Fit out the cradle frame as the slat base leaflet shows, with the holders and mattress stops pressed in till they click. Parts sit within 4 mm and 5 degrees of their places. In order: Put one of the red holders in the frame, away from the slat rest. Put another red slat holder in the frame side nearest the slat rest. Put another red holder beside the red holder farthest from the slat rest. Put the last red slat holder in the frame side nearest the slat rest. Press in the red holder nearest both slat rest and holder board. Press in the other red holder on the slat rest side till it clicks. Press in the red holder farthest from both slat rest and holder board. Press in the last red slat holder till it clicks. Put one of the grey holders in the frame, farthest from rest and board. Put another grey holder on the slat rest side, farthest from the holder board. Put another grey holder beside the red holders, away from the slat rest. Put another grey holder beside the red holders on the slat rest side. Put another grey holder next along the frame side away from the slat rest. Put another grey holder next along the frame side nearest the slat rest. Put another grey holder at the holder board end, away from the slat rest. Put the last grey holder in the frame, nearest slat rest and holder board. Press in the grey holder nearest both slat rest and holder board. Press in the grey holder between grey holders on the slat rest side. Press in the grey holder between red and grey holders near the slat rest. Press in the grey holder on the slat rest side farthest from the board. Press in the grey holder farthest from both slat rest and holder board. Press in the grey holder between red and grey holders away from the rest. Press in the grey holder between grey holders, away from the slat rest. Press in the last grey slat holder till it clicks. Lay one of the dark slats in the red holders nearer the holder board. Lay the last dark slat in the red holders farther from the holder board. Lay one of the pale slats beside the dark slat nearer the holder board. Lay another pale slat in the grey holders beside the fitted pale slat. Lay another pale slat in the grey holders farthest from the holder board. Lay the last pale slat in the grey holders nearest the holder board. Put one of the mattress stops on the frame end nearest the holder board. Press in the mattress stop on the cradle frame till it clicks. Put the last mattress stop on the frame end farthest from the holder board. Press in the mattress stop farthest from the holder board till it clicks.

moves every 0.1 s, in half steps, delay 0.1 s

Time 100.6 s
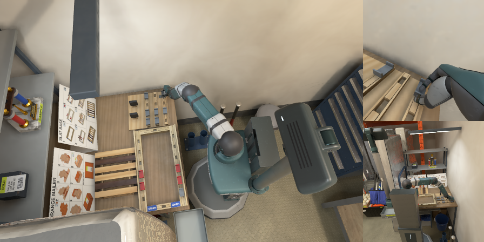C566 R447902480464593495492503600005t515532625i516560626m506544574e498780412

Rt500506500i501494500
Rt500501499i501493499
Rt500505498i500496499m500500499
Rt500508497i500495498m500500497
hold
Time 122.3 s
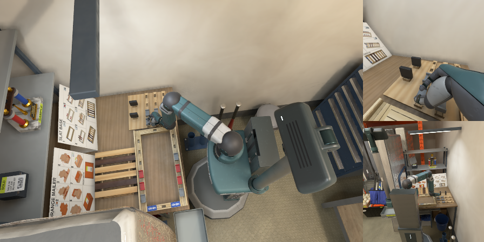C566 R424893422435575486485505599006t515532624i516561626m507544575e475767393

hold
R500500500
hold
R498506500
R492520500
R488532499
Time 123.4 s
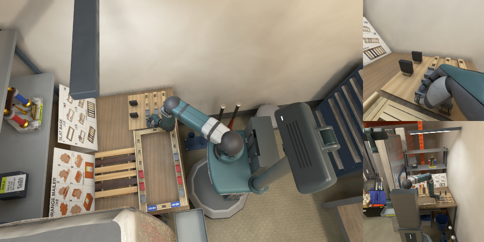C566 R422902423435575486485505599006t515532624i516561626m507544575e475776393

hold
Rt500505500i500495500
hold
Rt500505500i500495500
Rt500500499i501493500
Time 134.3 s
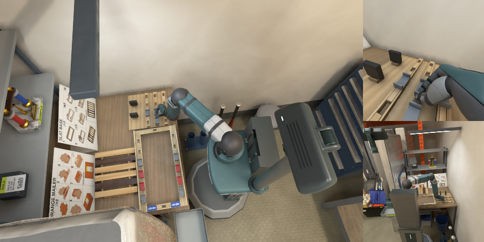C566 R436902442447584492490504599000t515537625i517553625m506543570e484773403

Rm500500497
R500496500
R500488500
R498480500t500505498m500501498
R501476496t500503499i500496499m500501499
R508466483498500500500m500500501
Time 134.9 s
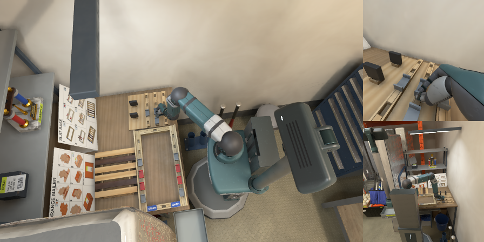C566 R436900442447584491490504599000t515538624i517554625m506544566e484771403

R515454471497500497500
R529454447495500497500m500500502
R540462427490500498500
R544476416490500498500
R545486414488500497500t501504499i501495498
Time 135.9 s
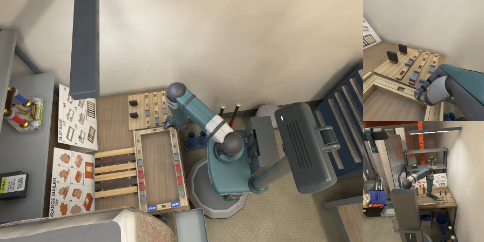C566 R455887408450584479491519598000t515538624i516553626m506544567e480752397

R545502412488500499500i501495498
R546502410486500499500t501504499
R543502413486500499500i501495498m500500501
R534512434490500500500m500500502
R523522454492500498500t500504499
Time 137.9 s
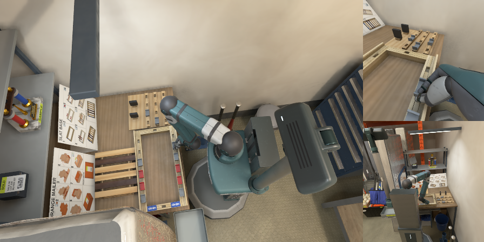C566 R471897378450581468492532594000t514534625i517550625m506544568e472768389

Rt502508498i500499500
Rt501503500i500500499m500500501
Rt500499500i500502500
Rt500497500i499504500
Rt500495499i499506500
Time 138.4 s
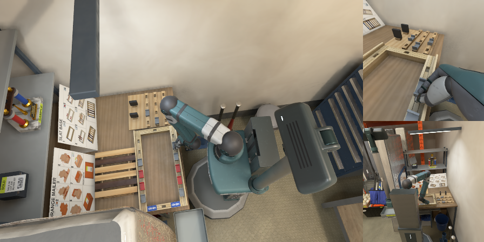C566 R471898378450581468492532594000t514532626i517550624m506544568e472768389

Rt501498499i499510501m500500503
Rt501500499i498511501m500500502
Rt501502499i499506501m500500502
R500498500t500503500m500500502
R500484500t500503500i499503501
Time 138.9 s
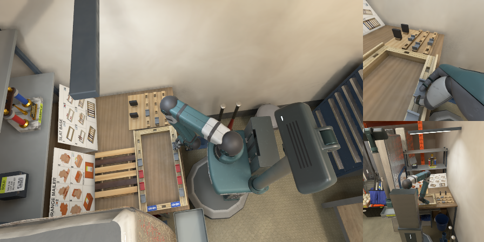C566 R471897378450581468492532594007t515530624i516559625m507544571e472768389

R497468503m500500502
R487464520504500501500i500501500m500500502
R474470539507500504500
R459482560511500505500i500499500
R447494578513498505500
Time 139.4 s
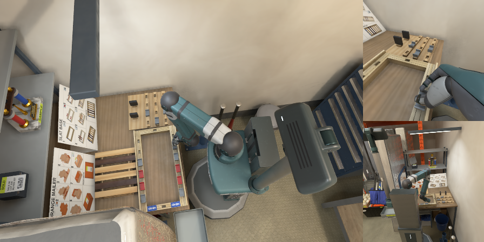C566 R467890384449581471491529595006t515532625i515562625m507544574e473760390

R443498585515498506500
R445498586517500506500
R447498586517500508500
R447500588515500508500
R445500588515500508500
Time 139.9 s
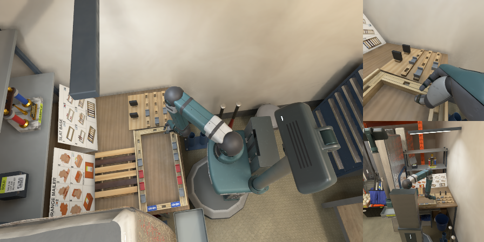C566 R452890407444581482489514598005t515532625i515561626m507544574e478757395

R448500582513500505500
R460510567511500505500
R475518547509500504500
R488514524
hold
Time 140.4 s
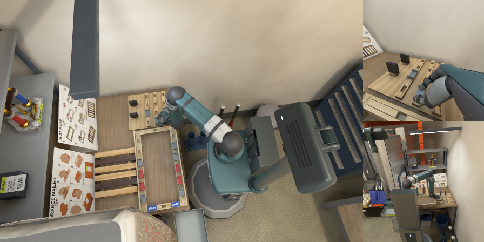C566 R440892424441580490488504599005t515532625i515561626m507544574e480762399

hold
R502502500
hold
R500502500
R496514499
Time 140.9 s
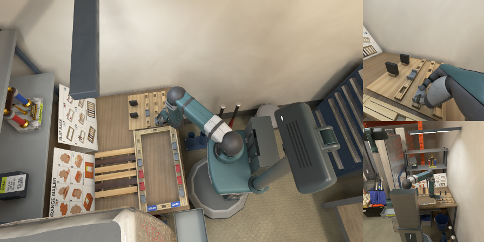C566 R440893425441580490488504599005t515532625i515561626m507544574e480763399

R492528498
R490534500498500500500
R492534500
R496530501
R500524500
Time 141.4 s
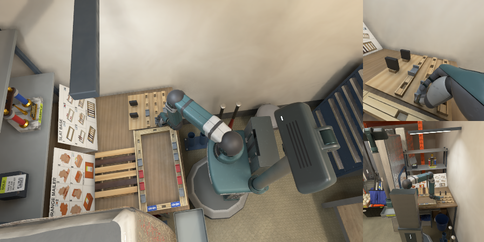C566 R438900425441580489488505599005t515532625i515561626m507544574e479770399

hold
R500506498i500501500
Rt500506500i500496500
R500506498
Rt500506500
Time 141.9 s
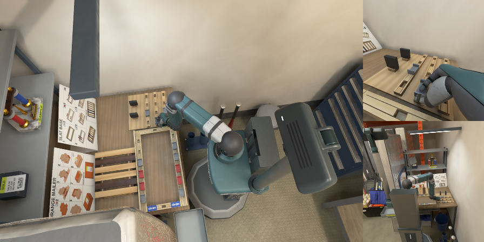C566 R438902425441580490488504599002t515534625i516559625m507544574e480773399

Rt500501499i500494500
R501506496498500500500
Ri501493499
Rt501508498i501496498
Rt501511498i501496498m500499497
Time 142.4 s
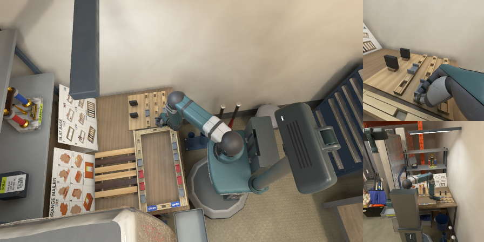C566 R438902425440580490488504599000t515534624i517552625m507544574e480773399

Rm500500497
Rt501508498m500500497
Rm500500497
Rm500500497
R500504500
R500500500m500500497
R500494500
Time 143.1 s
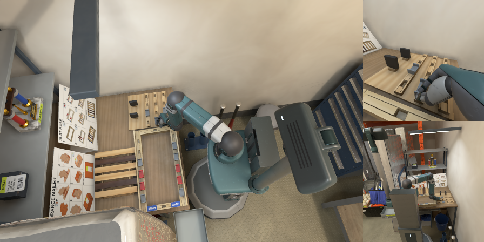C566 R438902425441580489488504599000t515537624i517553625m507544568e479773398

R500486500m500500497
R500478500t500504499i500497499
R496468493498500500500m500500501
R490456481494500501500
R480448462487500501500t501504499
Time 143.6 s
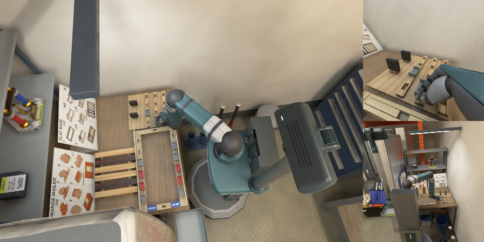C566 R438896424441580488488506599000t515538624i516554625m507544566e479768398

R469450441482498500500m500500501
R460462425478498499500
R454478415477498501500
R453490413476500498500
R453498413476500496500
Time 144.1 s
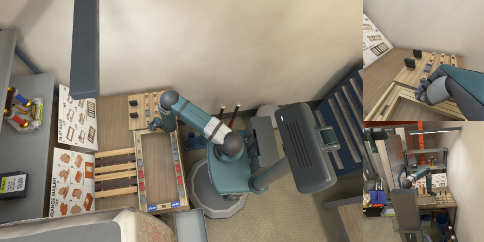C566 R429886405441576474488524596000t515538624i516554625m507544567e473754389

R451500411478500497500
R451502411478500497500
R453500411479500495500
R453500411481500494500
R459506423483500492500
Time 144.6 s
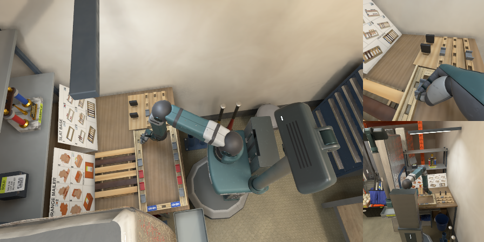C566 R416886382443571459489543590000t515538624i516554625m507544567e465751373

R469516441489500493500
R482518465493500496500
R493510484
hold
hold
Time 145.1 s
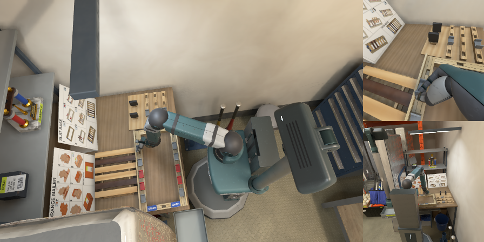C566 R411889371446570453492550586000t515538624i516554625m507544567e461753365

hold
R499512498
R499524496499500498500
R500526498
R500522502
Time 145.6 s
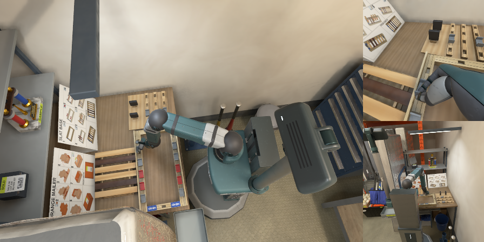C566 R410892370447570453492551586000t515538624i516554625m507544567e461755364

R500518500
R503516495
R502516490
R500514490t501508498m500500501
R501508494500500500500t502509498
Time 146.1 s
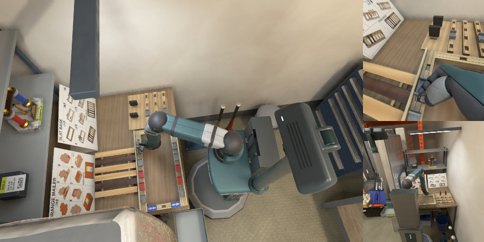C566 R411897369447570453492551585000t514534625i517551624m507544567e460760364

Rt502510497m500500499
Rt503511497
R500502500500500500500i500499500m500500498
Rt502508498
Rt501503500i500499500m500500501
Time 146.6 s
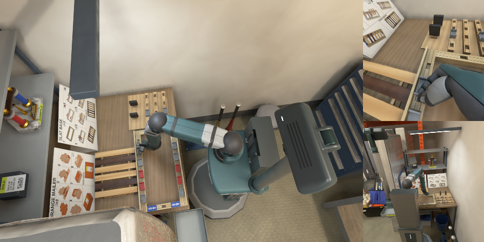C566 R411897368447570453491551585000t513535625i517551624m507544566e460761363

Rt500499500i500501500
Rt500497500i499504500
Rt500495499i499506500
Rt502497499i499510501m500500503
Rt502499499i498510501m500500505
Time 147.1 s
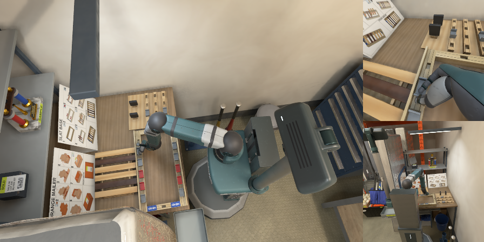C566 R411897368447570453492551585004t513530625i516554624m507544568e460761363

Rt502502500i499506501m500500505
R500496500t501502500m500499503
R500484500i499504501m499500502
R501468502t500501500
R512464519504500501500i500501500
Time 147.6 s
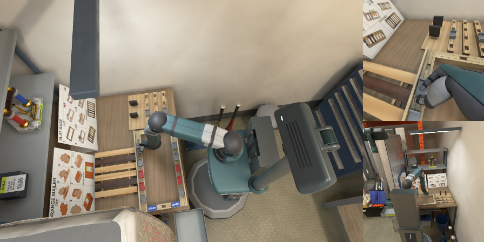C566 R411895368447570453492551585006t515531625i515561625m506543573e460759363

R522470538508498502500m500500501
R535482562510498502500
R545494578514500501500
R552498586516500502500
R551498588516500500500
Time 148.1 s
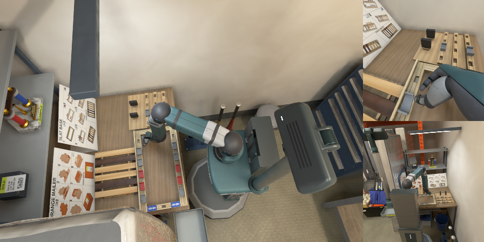C566 R419890383446574459490543590006t515532625i516562625m506544574e464753372

R551498590516500500500
R551498590519500498500
R553500588519500498500
R553498588519500496500
R551498590517500496500
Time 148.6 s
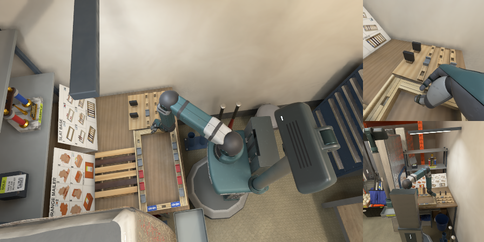C566 R433890407447580471490528596006t515532625i516562625m506544574e472754388

R551498590518500494500
R551498590518500494500
R551498590518500494500
R551498588518500492500
R550500584518500492500
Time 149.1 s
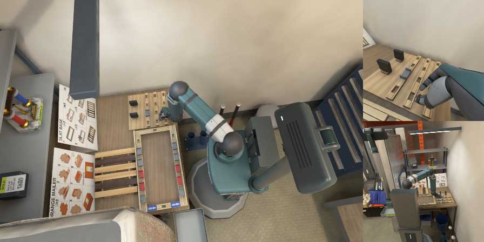C566 R446889431452586485491512599006t515532625i516562625m506544574e484754401

R541510569514500493500
R530520548509500496500
R517516524
R506506508
R501500502500500500500
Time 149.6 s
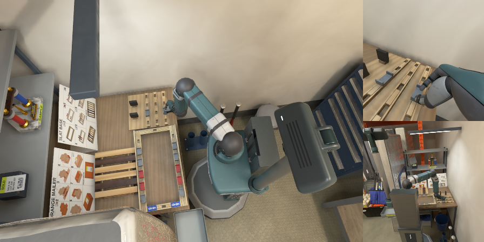C566 R454892444456589493491503600006t515532625i516562625m506544574e491759408

hold
R500502500
R496514499
R492526500500500502500
R492534500
R492536500
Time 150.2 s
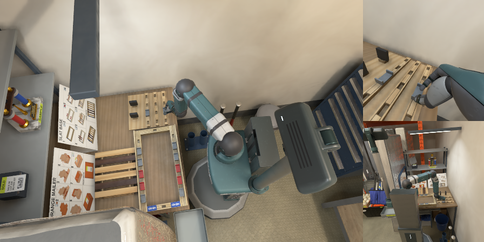C566 R453895444455589493492504600006t515532625i516562625m506544574e491762408

R496530499
R498522500
R500512500
R500504500
Rt500506500i500496501
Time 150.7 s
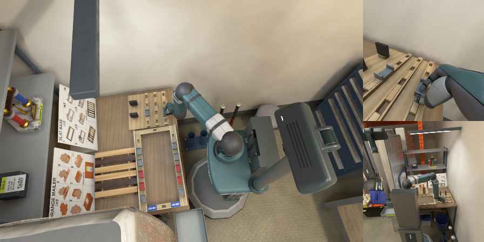C566 R452902444455589493491503600006t515532625i516561625m506544574e490769408

R500504498
Rt500506499i500495500
Rt500501499i501493499
Ri501492499
Rt501502499i501494499
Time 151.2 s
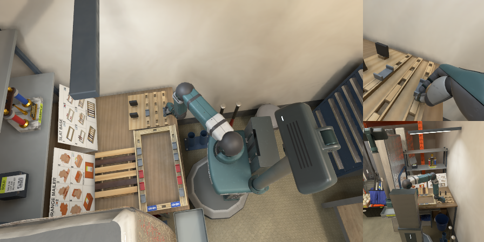C566 R452902445455589493491503600001t515535625i516558626m506544574e490769408

Rt501507498i501496498m500500499
Rt501509498i501496498m500500497
hold
Rm500500497
Rm500500497
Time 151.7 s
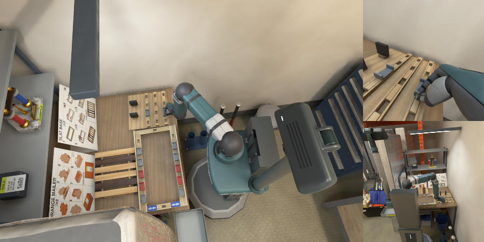C566 R452902444455589493491503600000t515537624i517553625m506544572e490769408

Rt500506498m500500497
hold
Rm500500497
R500496498
R500488498
R500480500t500505499m500501498
R500476498t501503500i500497499m500500499
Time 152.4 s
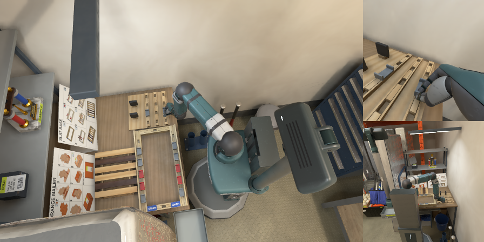C566 R452901444455589493491504600000t515538624i517553625m506544567e490768408

R506470485498500500500
R510466465494500499500t501503499m500499501
R518474441490500498500m500500502
R525484420488500497500
R529486412488500499500
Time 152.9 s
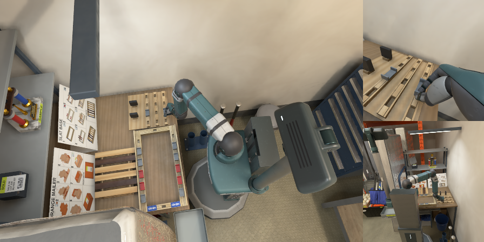C566 R455893437456589490491507599000t515537624i517554625m506544567e489758407

R529488410486500499500
R527488410486500497500
R527488410486500497500t500505499i500495498
R527488410484502498500i501495498m500500499
R526492414486502499500
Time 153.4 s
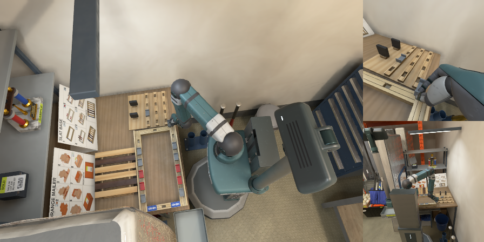C566 R463890413457588479492519598000t515537624i516554625m506544568e485752402

R520504431488500497500
R513514454492500498500m500500499
R505512477t500504499i500496499
hold
Ri500496499m500500501
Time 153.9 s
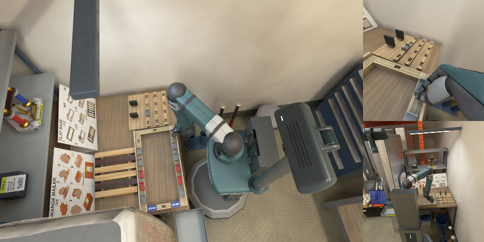C566 R468891397458586472494528596000t515538624i517554625m506544566e481753398

Rt501503499
R498504500
R498516500
R498528501499500498500
R498530500
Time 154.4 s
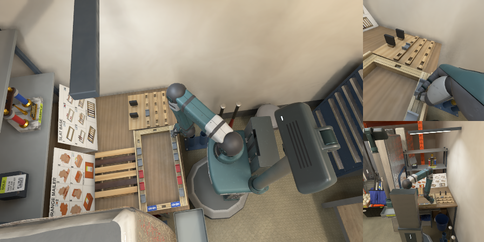C566 R468892397458586472493528596000t515538624i516554626m506544567e480754398

R500524498
R500514498500500500500
R500506500t501506498i500499499
hold
Rt501508498i500499499
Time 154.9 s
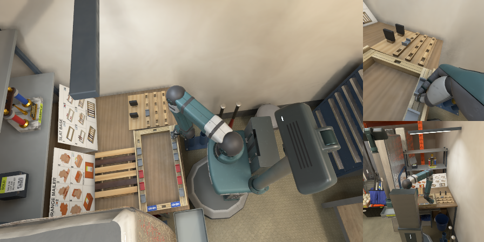C566 R468897396459586471493529595000t514534625i517551625m506544567e480759398

Rt501507499
Rt500502500i500499500
Rt500499500i500501500
Rt500497499i499504500
Rt500496499i499506500
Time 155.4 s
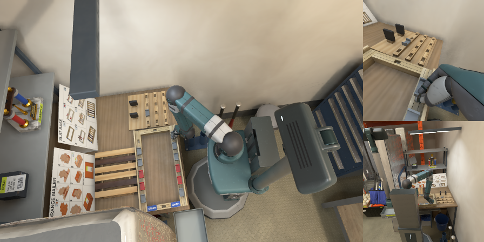C566 R468897397459586471493529595000t514532625i517551624m506544567e480759398

hold
Rt501498500
hold
R500498500t501501500i500502501m500500502
R500482500t501502500i500503501
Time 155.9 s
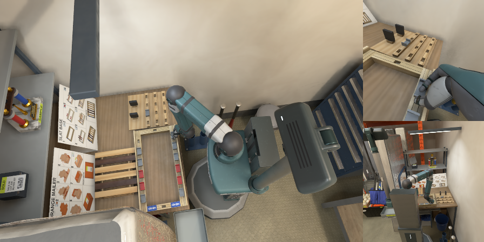C566 R468897397459586471493529596007t514529625i516557624m506544568e480759398

R498468501t500503500i499504501m500500502
R487466513501500502500t500502500m500500502
R468470530505498505500m500500502
R450482548509498506500m500500502
R437494559508498508500m500500502
